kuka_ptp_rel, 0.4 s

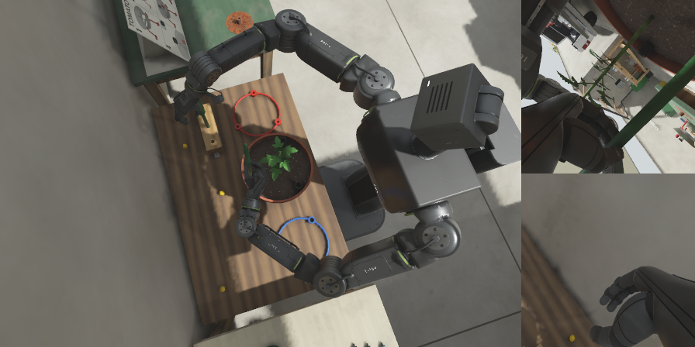R joints 81 63 -70 88 80 -65 9, 598 -348 391, 0 0 -100, 96 27 0, 26, tips 13 20 104, 20 59 105, 5 58 105, -8 34 56, -18 33 50. L joints 54 13 -68 71 -32 67 -8, 460 -151 337, 16 -98 10, 99 16 2, 9, tips 13 -26 104, 20 -49 105, 6 -48 105, -8 -36 47, -18 -35 43. Torso joints 689. Base. Camera 495 106 1267, -6 -23 -97, -96 29 -1

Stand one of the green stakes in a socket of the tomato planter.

R: PTP_REL {A1 0.00, A2 -0.03, A3 0.00, A4 -0.06, A5 0.01, A6 0.00, A7 -0.04}
R: GRIP(25.4)
L: PTP_REL {A1 -1.62, A2 -1.35, A3 -0.34, A4 -3.94, A5 -0.41, A6 2.06, A7 -3.10}
L: GRIP(0.0)
